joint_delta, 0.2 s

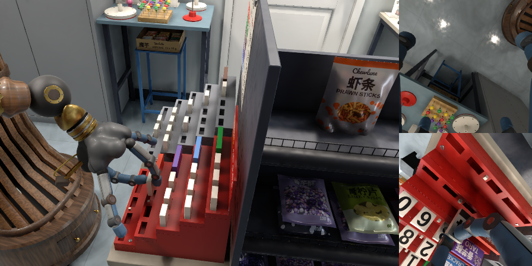R joints 59 79 -110 107 41 -49 -34, 784 -277 106, 59 12 -80, -19 98 0, 195, tips 0 -142 158, -10 -1 160, 0 140 160, -30 0 184. L joints -9 100 79 117 -104 -95 -19, 427 612 404, 0 0 -100, 0 -100 0, 195, tips 0 110 179, 110 0 179, 0 -110 179, -110 0 179. Torso joints 380. Camera 1040 -727 665, -21 75 -62, 96 29 4

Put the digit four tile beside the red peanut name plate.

R498491496493490502501500t500500500i498499498m500500500r504501499 L500500500501500500499500
